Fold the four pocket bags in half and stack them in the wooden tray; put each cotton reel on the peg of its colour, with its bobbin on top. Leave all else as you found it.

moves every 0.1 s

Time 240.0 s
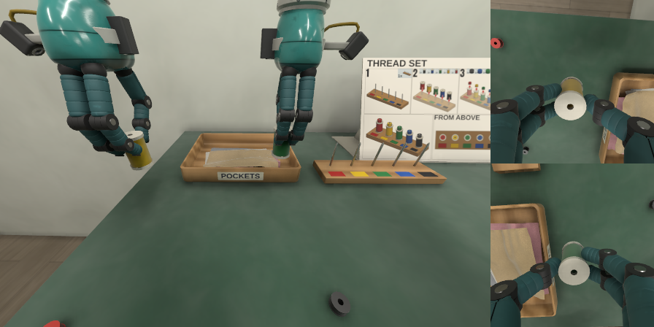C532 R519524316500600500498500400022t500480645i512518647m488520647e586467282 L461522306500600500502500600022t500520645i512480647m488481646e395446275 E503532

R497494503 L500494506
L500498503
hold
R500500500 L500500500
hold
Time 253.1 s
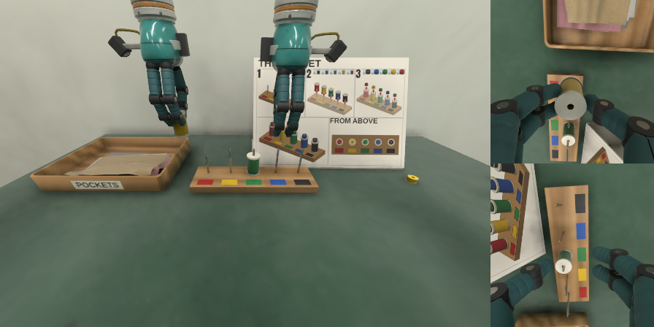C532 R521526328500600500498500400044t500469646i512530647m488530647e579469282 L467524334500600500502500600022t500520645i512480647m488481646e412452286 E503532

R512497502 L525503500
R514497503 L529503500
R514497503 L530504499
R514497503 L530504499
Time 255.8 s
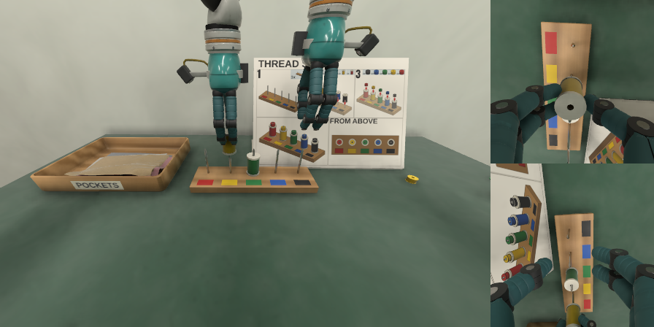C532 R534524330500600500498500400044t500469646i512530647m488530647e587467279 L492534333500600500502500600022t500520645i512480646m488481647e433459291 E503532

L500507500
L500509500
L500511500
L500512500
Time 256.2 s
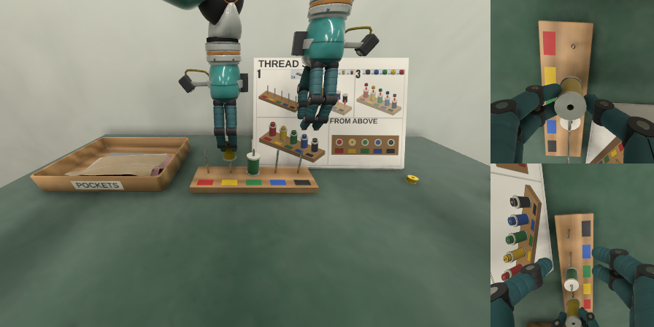C532 R534524330500600500498500400044t500469646i512530647m488530647e587467279 L492538333500600500502500600022t500520645i512480646m488481647e433461291 E503532

L500512500
L500512500
L500513500
L500513500
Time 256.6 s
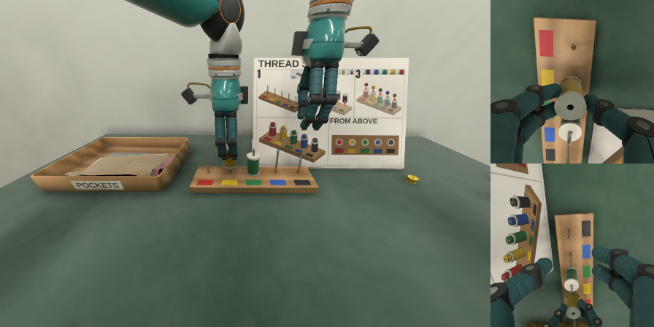C532 R534524330500600500498500400044t500469646i512530647m488530647e587467279 L492544333500600500503500600022t500520645i512480646m488481647e434464291 E503532

L500512500
L500511500
L500511500
L500508500
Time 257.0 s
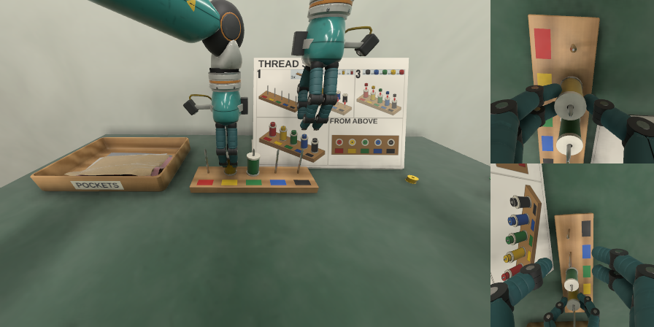C532 R534524330500600500498500400044t500469646i512530647m488530647e587467279 L492548333500600500502500600022t500520645i512480646m488481647e434467292 E503532

L500504500
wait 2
Lt500490497i500509497m500507498
Lt500497499i500503499m500502499
Lt500501500i500499500m500499500
Lt500502500i500498500m500498500
Lt500503500i500497500m500497500
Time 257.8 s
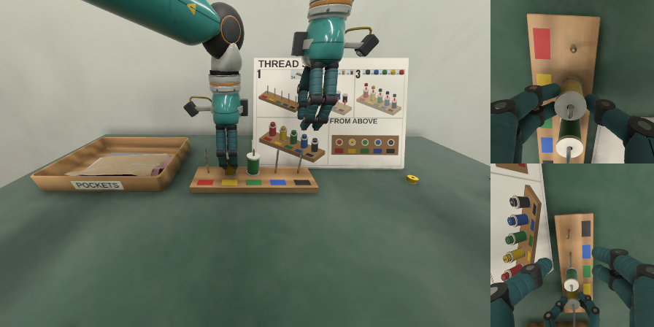C532 R534524330500600500498500400044t500469646i512530647m488530647e587467279 L492549333500600500503500600026t500522646i512479646m488479647e434467292 E503532

Lt500504500i500496500m500496500
Lt500509500i500491500m500490500
Li500493500m500492500
hold
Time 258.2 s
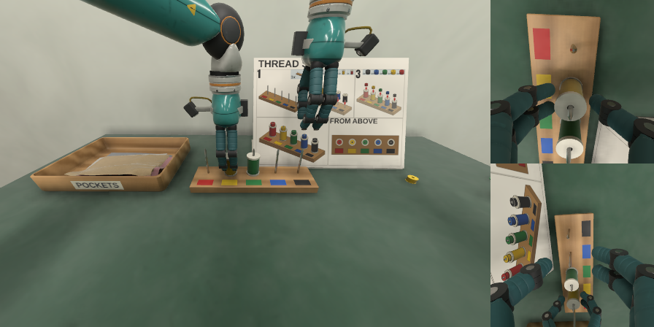C532 R534524330500600500498500400044t500469646i512530647m488530647e587467279 L492549333500600500503500600040t500529646i512472646m488472647e434467292 E503532

Lt500502500
hold
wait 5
L500498500
L500496500
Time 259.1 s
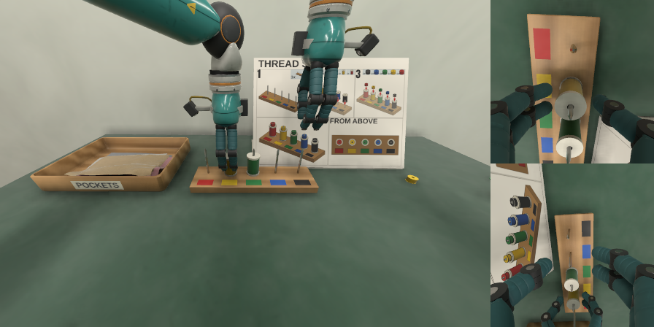C532 R534524330500600500498500400044t500469646i512530647m488530647e587467279 L492548333500600500503500600044t500531646i512470646m488470647e434467292 E503532

L500490500
L500485500
L500482500
L500482500
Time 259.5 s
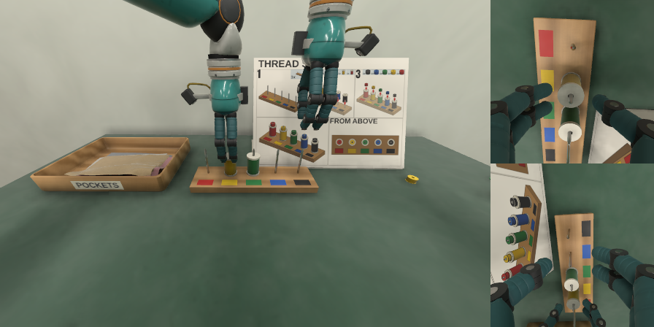C532 R534524330500600500498500400044t500469646i512530647m488530647e587467279 L492542333500600500503500600044t500531646i512470646m488470647e434464291 E503532

L500482500
L500483500
L500489500
L500494500
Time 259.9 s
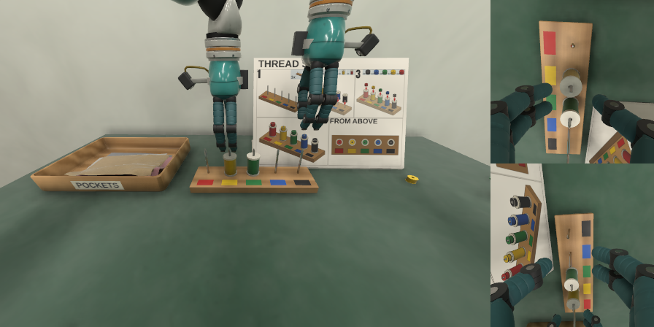C532 R534524330500600500498500400044t500469646i512530647m488530647e587467279 L492536333500600500502500600044t500531646i512470646m488470647e433460291 E503532

L500498500
hold
hold
hold
R502500500 L499499500
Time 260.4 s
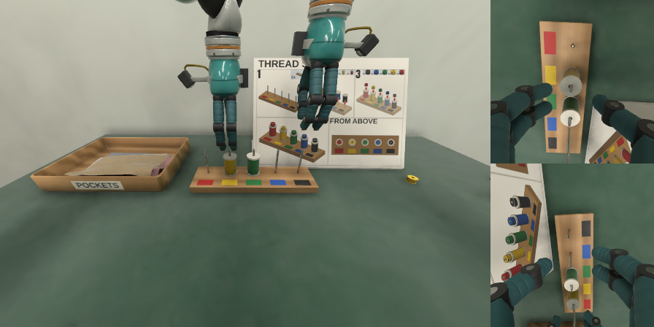C532 R534524330500600500498500400044t500469646i512530647m488530647e587467279 L492536333500600500502500600044t500531646i512470646m488470647e433460291 E503532

R507500499i500501500 L498499499
R517500496 L495497499
R527500494t500499500m500501500 L492495498
R538500492 L490492497
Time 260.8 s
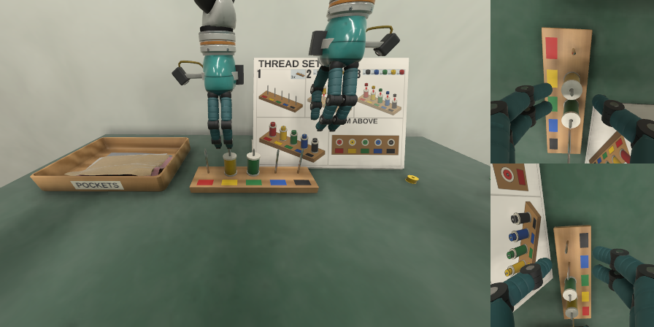C532 R542524328500600500498500400045t500468646i512530647m488530647e593467276 L489534333500600500502500600044t500531646i512470646m488470647e430459291 E503532

R545500491i500501500m500502500 L488492497
R548500490t500499500m500501500 L486491497
R549500490t500499500i500502500m500501500 L486491497
R549500490m500501500e532494476 L487491497
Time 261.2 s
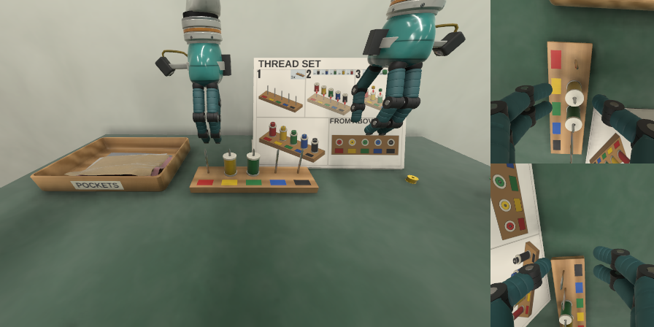C532 R563524324500600500498500400047t500467646i512531647m488531647e608467267 L483530331500600500502500600044t500531646i512470646m488470647e425456290 E503532

R549500490t500498500m500502500e529493475 L486491497
R548501490e527495475 L485491496
R548501491i500502500e524496475 L483491496
R549505492e521497476 L478495496
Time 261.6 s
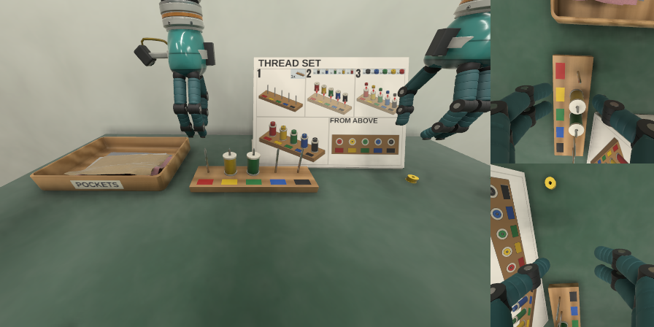C532 R584524319500600500498500400049t500466646i512533647m488533647e620464256 L476526330500600500502500600044t500531646i512470646m488470647e418453288 E503532

R549505494t500499500m500501500 L474494497
R549508495 L470497496
R549509496t500498500i500501500m500502500 L467498495
R548509496t500499500m500501500 L467498495
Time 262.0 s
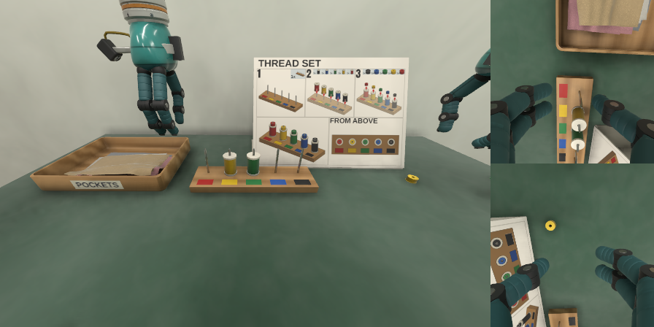C532 R605527317499600500498500400052t500465646i512534647m488534647e627464247 L463525328500600500502500600044t500531646i512470646m488470647e407452284 E503532

R549509496t500498500i500502500m500502500 L467498495
R549509496t500499500i500501500m500501500 L467498495
R547508496t500499500i500502500m500502500 L468498496e478494485
R538507497t500499500i500501500m500501500 L474498497
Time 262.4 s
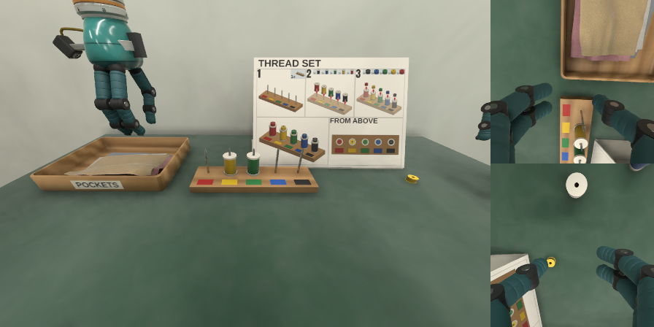C532 R625531315499600500498500400054t500464646i512535647m488535647e630465241 L450524326500600500502500600044t500531646i512470646m488470647e397450278 E503532

R526505498 L481498498
R515503499501500499500e502513497 L485499498
R507502500e501516497 L486500498
R502502499e501510498 L490500499
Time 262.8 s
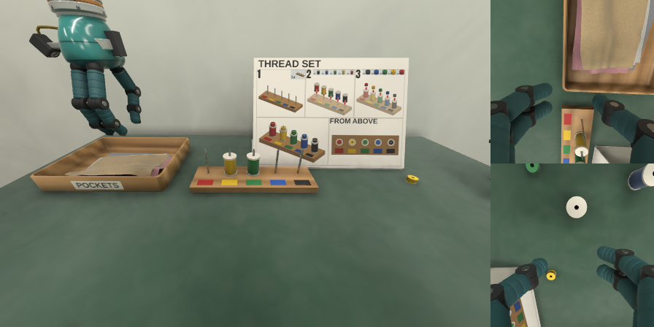C532 R631532314500600501498501400055t500463646i512535647m488535647e631469240 L443524325500600500502500600044t500531646i512470646m488470647e392449274 E503532

hold
hold
L501498500501500500500
hold
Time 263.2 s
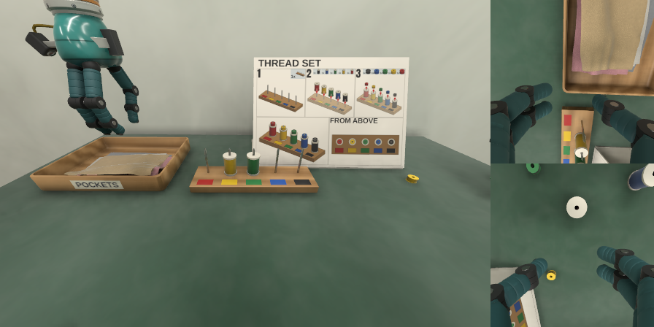C532 R631532314500600500498500400055t500463646i512535647m488535647e631469239 L443523325500600500502500600044t500531646i512470646m488470647e391449273 E503532

L500500500
hold
R501501500500501500500
R502502500500502500500
R507505499499505500500
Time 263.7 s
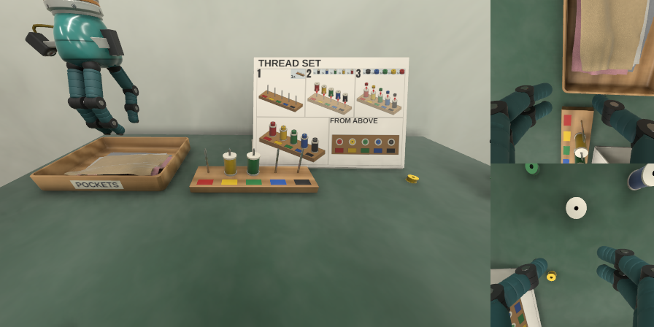C532 R631532314500600500497500400055t500463646i512535647m488535647e631470239 L443524325500600500502500600044t500531646i512470646m488470647e391449273 E503532

R513509498499509500500
R518512497500512500500
R521514496500514500500
R522516497500515500500
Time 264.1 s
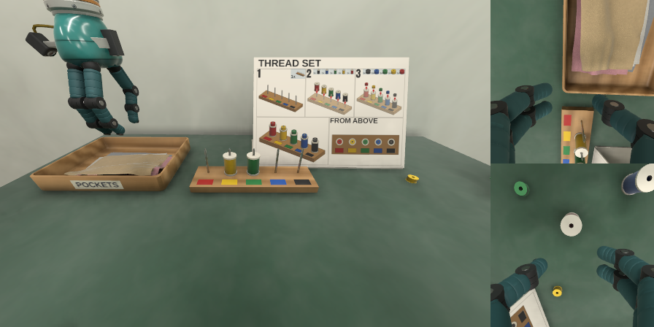C532 R638537313500600500480500402055t500463646i512535647m488535647e631472239 L443524325500600500502500600044t500531646i512470646m488470647e391449273 E503532

R519516497500515500500
R515514498500513500500
R510512499500509500500
R505508500500505500500
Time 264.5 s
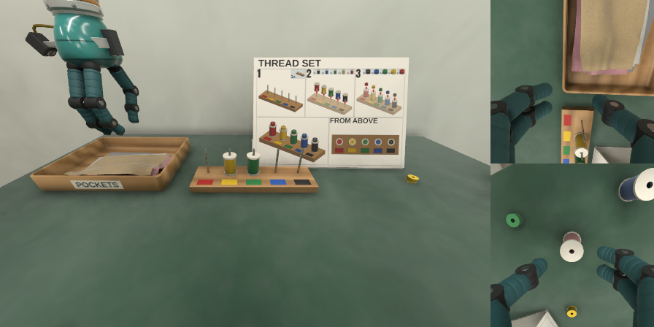C532 R645543312500600499462499407055t500463646i512535647m488535647e631475239 L443524325500600500502500600044t500531646i512470646m488470647e391449273 E503532

R502504500
R501501500500501499500
hold
hold
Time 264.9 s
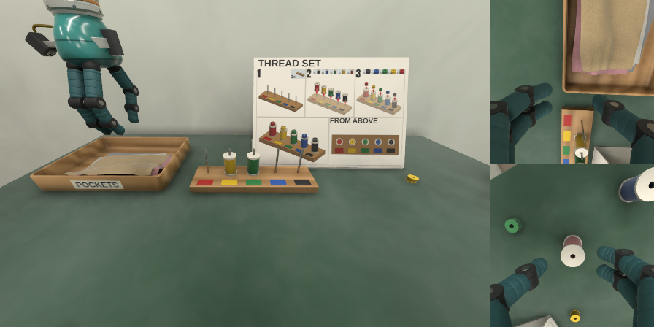C532 R645544311500600499460500408055t500463646i512535647m488535647e631475240 L443524325500600500502500600044t500531646i512470646m488470647e391449273 E503532

R500501500
R500502500t500501500i500499500m500499500
R499506500
R500510500t500503500i500497500m500497500
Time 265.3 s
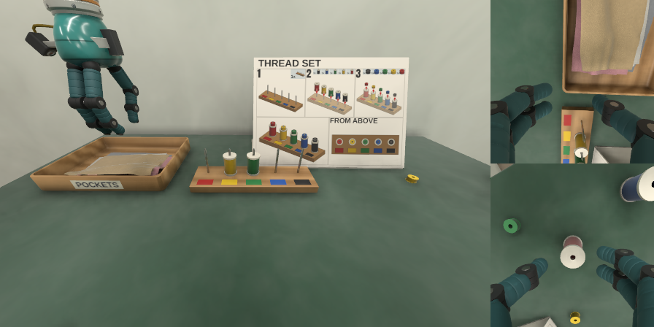C532 R645546312500600499460500408054t500464646i512535647m488535647e631476240 L443524325500600500502500600044t500531646i512470646m488470647e391449273 E503532

R500514500t500504499i500497499
R500515500t500503500i500497500m500497500
R500514500t500503500i500497500
R500511500t500507499i500494499m500494499
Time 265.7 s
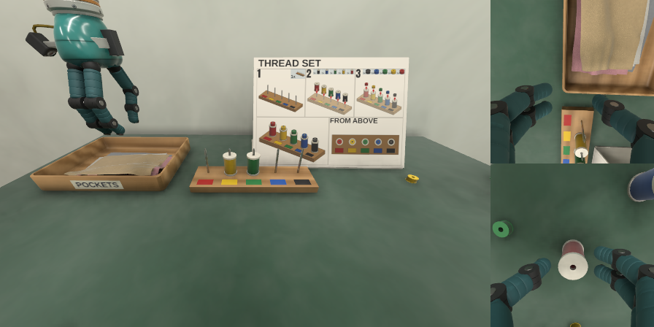C532 R645552312500600499460500408047t500468645i512531647m488532647e630479240 L443524325500600500502500600044t500531646i512470646m488470647e391449273 E503532

R500507500t500503500i500498500m500498500
R500503500t500499500i500501500
R500501500
Rt500504500i500496500m500496500
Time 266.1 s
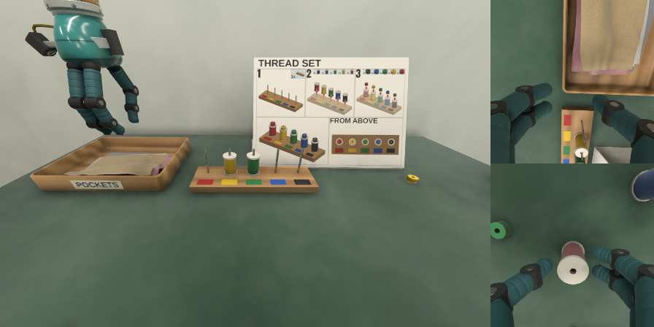C532 R645553312500600499460500408044t500469645i512531646m488530647e630480241 L443524325500600500502500600044t500531646i512470646m488470647e391449273 E503532

Rt500505500m500495500
hold
Rt500504500i500495500m500495500
Rt500504500i500496500m500495500
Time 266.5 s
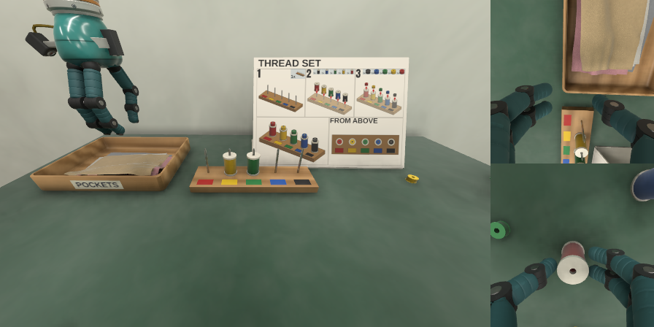C532 R645553312500600499460500408032t500475645i512525646m488524646e630480241 L443524325500600500502500600044t500531646i512470646m488470647e391449273 E503532

Rt500504500i500496500m500495500
Rt500504500i500496500m500495500
Rt500504500i500496500m500495500
Rt500499500i500496500m500499500
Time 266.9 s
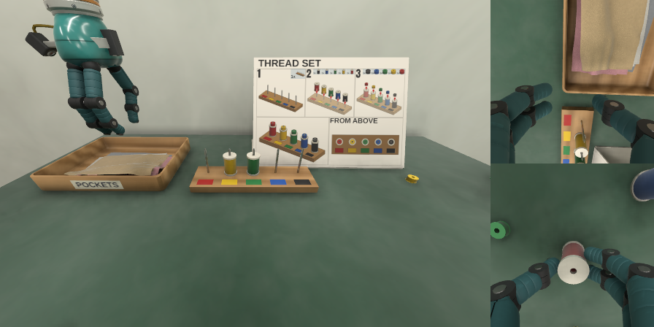C532 R645553312500600499460500408025t500478646i512521646m488520647e630480241 L443524325500600500502500600044t500531646i512470646m488470647e391449273 E503532

Rt500499500i500496500
Rt500503499i500499500m500497499
Rt500509497i500497498m500494498
Rt500510497
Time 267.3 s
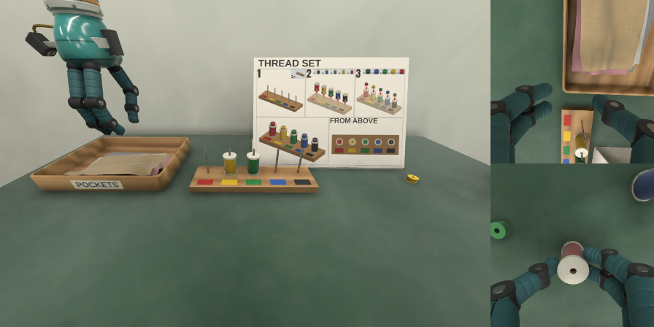C532 R645553312500600499460500408023t500479645i512520646m488520646e630480241 L443524325500600500502500600044t500531646i512470646m488470647e391449273 E503532

Rt500509497i500495498m500493498
Rt500509498i500494499
Rm500492498
hold
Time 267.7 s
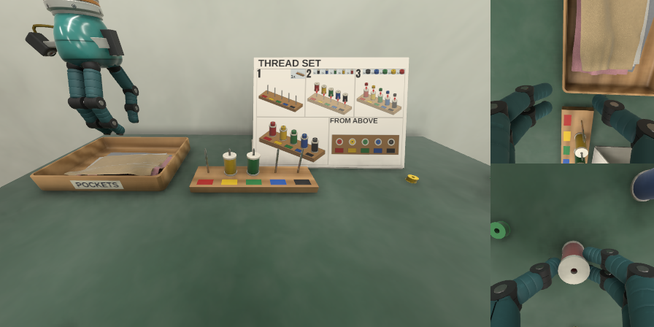C532 R645553312500600499460500408023t500480645i512520646m488520647e630480241 L443524325500600500502500600044t500531646i512470646m488470647e391449273 E503532

hold
hold
R500499500
R500497500
R499492500
